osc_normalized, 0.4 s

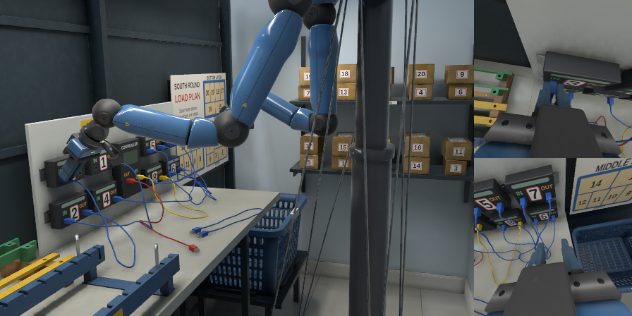R 502 -304 249, 71 0 -71, -1 -100 0, 34. L 662 391 226, 65 -2 -76, -3 -100 0, 15. Base. Camera -189 1410 495, 33 -93 -19, -94 -33 -3

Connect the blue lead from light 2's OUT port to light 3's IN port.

[0.000, 0.000, 0.000, 0.000, 0.000, 0.000, 0.28, 0.008, -0.006, 0.007, -0.005, 0.044, 0.049, 1.00, 0.000, 0.000, 0.000]
